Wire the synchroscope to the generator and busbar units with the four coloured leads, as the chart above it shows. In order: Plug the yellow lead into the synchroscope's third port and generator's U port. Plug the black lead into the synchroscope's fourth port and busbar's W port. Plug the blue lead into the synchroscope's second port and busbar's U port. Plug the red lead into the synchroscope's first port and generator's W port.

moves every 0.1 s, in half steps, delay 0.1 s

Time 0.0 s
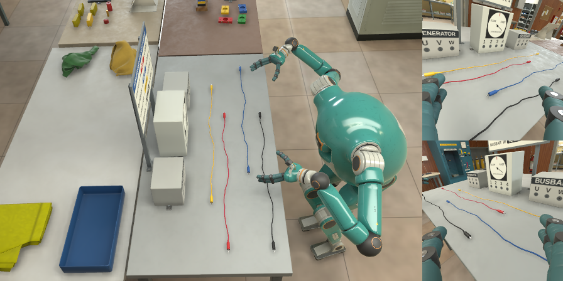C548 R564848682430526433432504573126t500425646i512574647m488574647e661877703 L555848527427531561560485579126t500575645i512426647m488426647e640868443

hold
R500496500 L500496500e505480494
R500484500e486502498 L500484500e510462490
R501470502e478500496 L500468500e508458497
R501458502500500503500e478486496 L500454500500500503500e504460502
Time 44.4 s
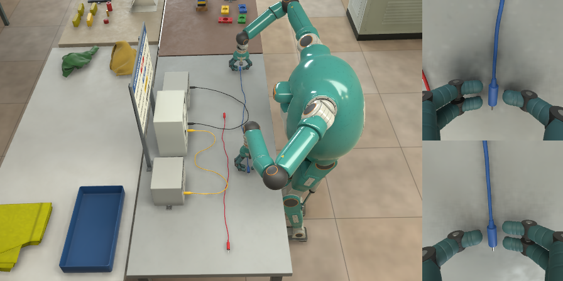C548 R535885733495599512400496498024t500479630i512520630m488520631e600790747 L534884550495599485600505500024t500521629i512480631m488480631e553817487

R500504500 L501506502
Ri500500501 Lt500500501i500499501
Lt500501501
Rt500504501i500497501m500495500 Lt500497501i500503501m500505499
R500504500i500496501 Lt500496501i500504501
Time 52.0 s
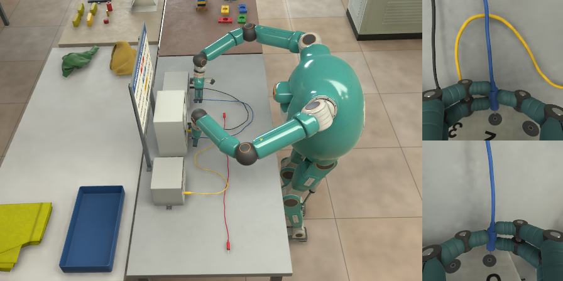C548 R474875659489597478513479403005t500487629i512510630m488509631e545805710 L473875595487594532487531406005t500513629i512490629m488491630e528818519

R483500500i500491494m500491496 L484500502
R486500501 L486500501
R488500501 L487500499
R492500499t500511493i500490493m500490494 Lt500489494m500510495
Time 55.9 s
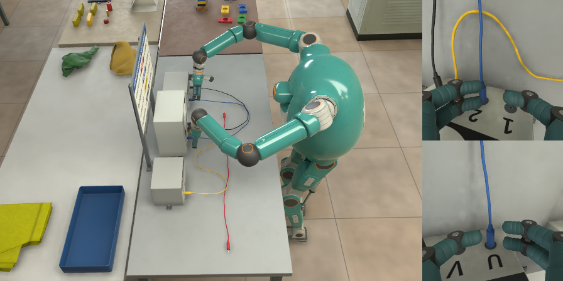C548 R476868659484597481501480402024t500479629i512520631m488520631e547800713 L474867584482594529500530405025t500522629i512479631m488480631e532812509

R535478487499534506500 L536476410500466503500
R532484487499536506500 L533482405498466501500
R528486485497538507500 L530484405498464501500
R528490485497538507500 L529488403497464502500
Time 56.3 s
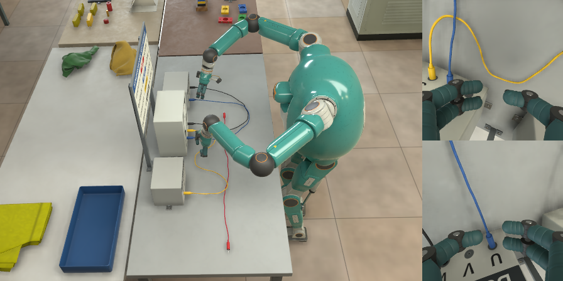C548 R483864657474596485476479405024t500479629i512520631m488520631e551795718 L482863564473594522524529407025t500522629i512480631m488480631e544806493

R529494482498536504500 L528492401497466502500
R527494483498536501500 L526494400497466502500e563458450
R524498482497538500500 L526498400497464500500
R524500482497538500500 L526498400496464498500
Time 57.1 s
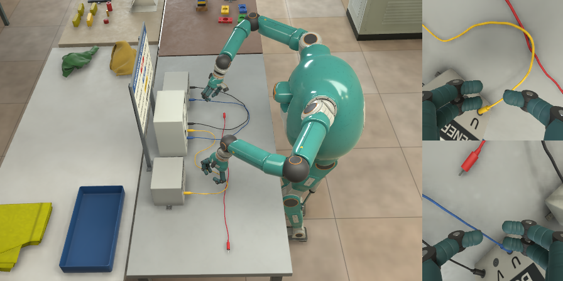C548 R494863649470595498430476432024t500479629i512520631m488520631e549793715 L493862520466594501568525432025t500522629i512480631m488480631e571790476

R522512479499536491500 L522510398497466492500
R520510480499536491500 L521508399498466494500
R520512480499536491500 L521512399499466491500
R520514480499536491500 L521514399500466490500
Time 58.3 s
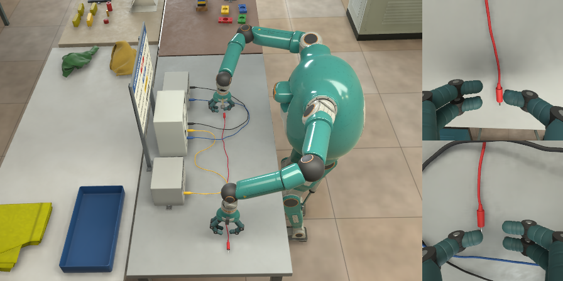C548 R507875638494599514400495493024t500479629i512520631m488520631e539801699 L506874460493599488599506491025t500522629i512480631m488480631e579788473

R510522493502510499500 L509524461500492497500
R506516495502506499500 L507518473499496498500
R503508498 L505510486499498498500
hold
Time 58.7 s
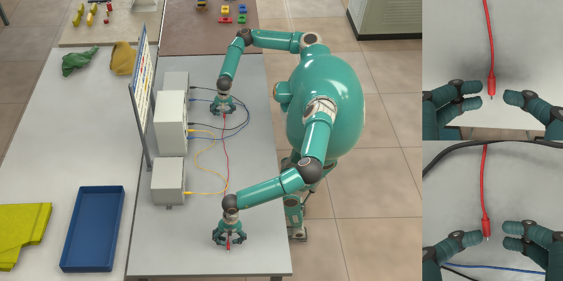C548 R509879637496599515400496498024t500479629i512520631m488520631e539803697 L508878454495599488600504495025t500522629i512480631m488480631e578790473

hold
hold
hold
L497498500
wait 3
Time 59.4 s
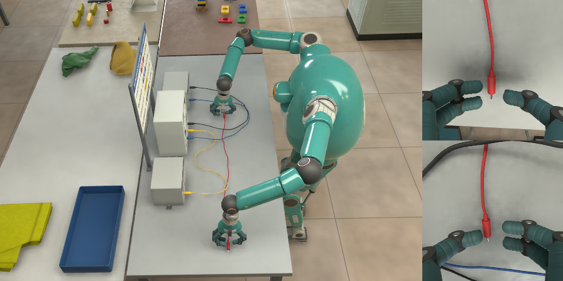C548 R509879637496599515400496498024t500479629i512520631m488520631e539803697 L508878454495599488600504495025t500522629i512480631m488480631e578790473

R505510504498500501500 L498508501501496502500
R511520505 L497518502501492502500
R511526505 L497524502500492500500
R505526504 L497526502
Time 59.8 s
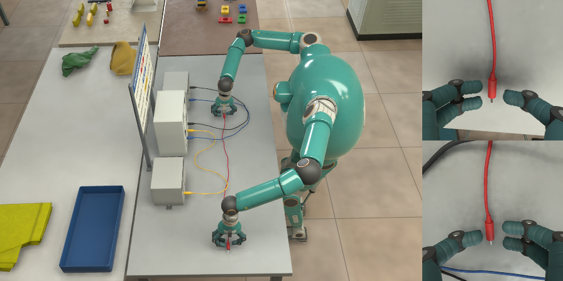C548 R510882638496599514400496498024t500479629i512520631m488520631e539805698 L507881454495599488600505500025t500522629i512480631m488480631e577792473

R503524500 L498526501e492506503
R502520499 L500522500
R500514500
Rt500499501i500501501 L501508502
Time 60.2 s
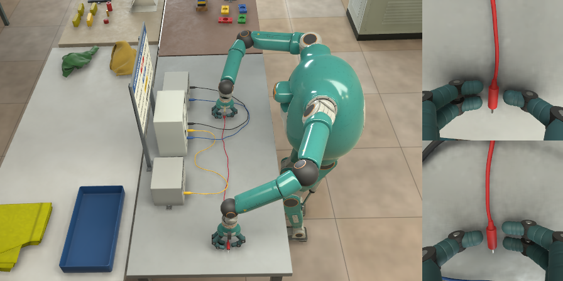C548 R510885638495599514400495498023t500480628i512519629m488520631e540807698 L507884454495599488600505500024t500521629i512481630m488480631e575794473

Lt500500501i500499501
Ri500501502
R500510500t500503502i500498502m500496500 Lt500497501i500503501m500504500
R500508500i500497502m500495500 L500506500t500496501i500504501m500505500
R499504498t500503501m500495500 L500504500t500496501m500505500
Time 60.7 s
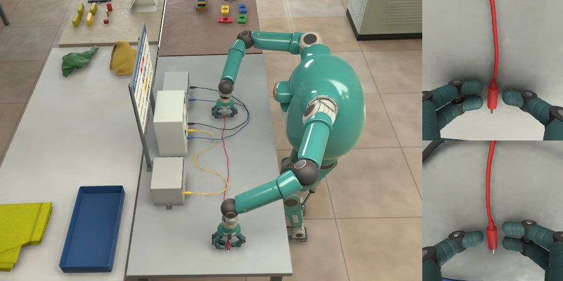C548 R511885638496599513400496498019t500482628i512518629m488517631e540807698 L507884454495599488600505500019t500519629i512482630m488483631e575794473

Rt500503501i500496501m500495500 Lt500497501i500504501m500505500
Ri500496501m500495500 Lt500498501i500504501m500505500
Rt500503501i500496501m500495500 Lt500498501i500504501m500505500
Rt500503501i500496501m500495500 Lt500497501i500504501m500505500
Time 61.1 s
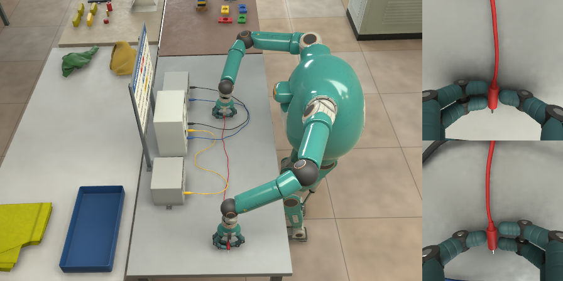C548 R510885638496599514400496498011t500485629i512514629m488512631e539807698 L507884454495599488600505500011t500516629i512487630m488488631e575794473

Rt500498501i500496501m500499500 Lt500501501i500504501m500501500
Rt500501499i500499500m500497498 L500504500t500498498i500502499m500503498
R500500500t500508495i500495497m500492495 L500500500t500491494i500506496m500508495
R502492499t500515491i500491495m500488493 L503492500t500485490i500510493m500512492
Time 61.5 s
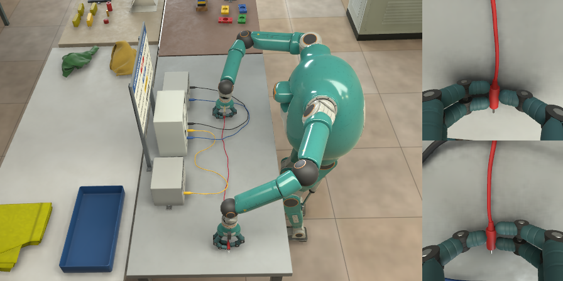C548 R510885638496599514400496498008t500485628i512511629m488510630e539807698 L507884454496599488600505500008t500515629i512489630m488490630e575794473

R499480498t500516490i500489494m500487492 L501480502t500484490i500511493m500513492
R500470497t500513493i500490495m500489494 L500470503i500513494m500513493
R501462494t500510494i500492496m500490495 L499460506t500486492i500512495m500512494
R500456493 L500454507t500490494i500509496m500510495
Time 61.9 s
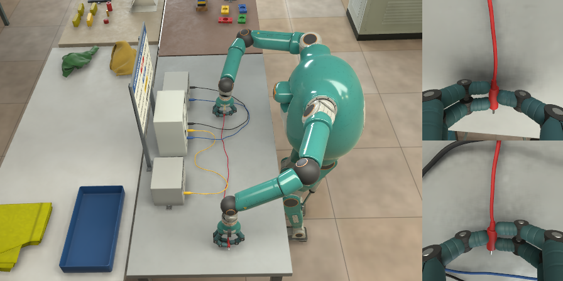C548 R510879637495599514400496498006t500487628i512511629m488509630e539804698 L507878455495599488600505500006t500513628i512490630m488491630e577790473

R499462496e498472497 L501462504
R500476497 L501476502
R500488497 L500490503
hold
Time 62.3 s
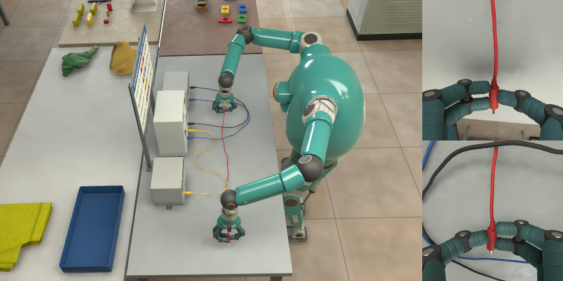C548 R510873636495599514400496498006t500487629i512511629m488509630e539800698 L507872456495599488600505500006t500513628i512489630m488491630e578787473

R500500500 L500500500
hold
hold
hold
L500502500
hold
L502502499
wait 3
B500501501
B500506502
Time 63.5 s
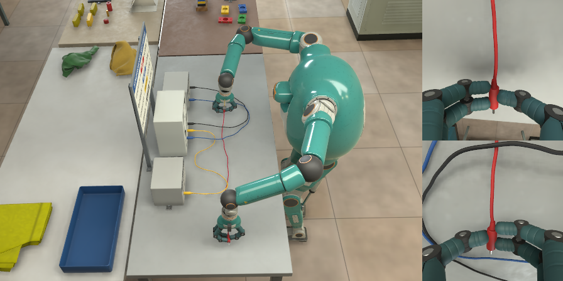C548 R510873636495599514400496498006t500487629i512511629m488509630e539800697 L507872456495599488600505500006t500513628i512489630m488491630e579787473

B499512504
B499519507
Li500510494m500509495 B499524509
B499529511
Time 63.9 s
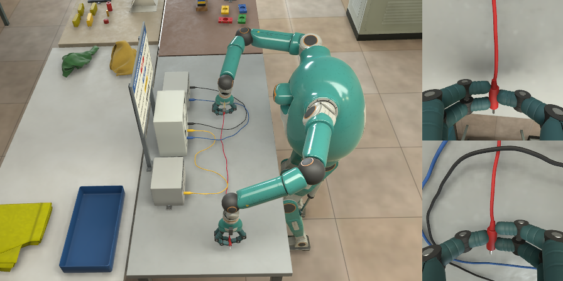C548 R510873629495599514400496496006t500487629i512511629m488509630e537800689 L509872448496599488600505502006t500513628i512489630m488491630e581787465

B498532512
B498534513
B498535513
B498534513
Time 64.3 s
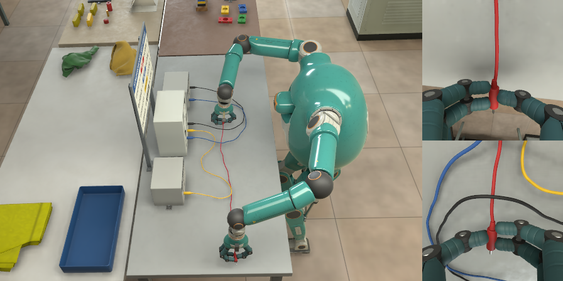C548 R508873611495599514400496493006t500487629i512511629m488509630e533800671 L515872430496599488600505505006t500513628i512490630m488491630e585787449

Rt500511493i500491496 B498532512
B498530511
B499526510
B499521508
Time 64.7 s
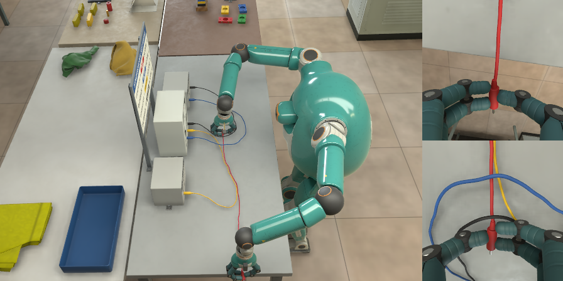C548 R507873593494599514401496489006t500487629i512511630m488509630e530800655 L520872413497599488600505509006t500513628i512490630m488491630e590787435

B499515506
Rt500512493i500490495m500488494 B499508503
Rt500515491i500488494m500486493
Rt500516489i500486492m500485491 L500498503
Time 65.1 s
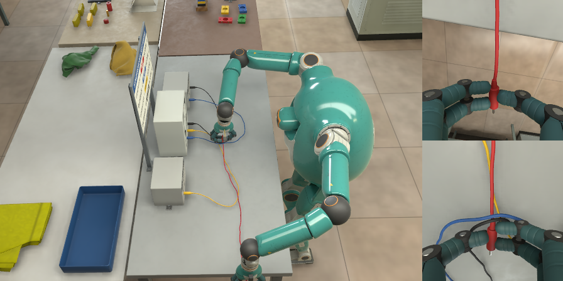C548 R507873586494599514401496488006t500487629i512511630m488509630e529800650 L523872406497599488599505510006t500513628i512490630m488491630e592787431

hold
Rt500516489m500485491
Rt500513492i500490495m500488494
Rt500512493
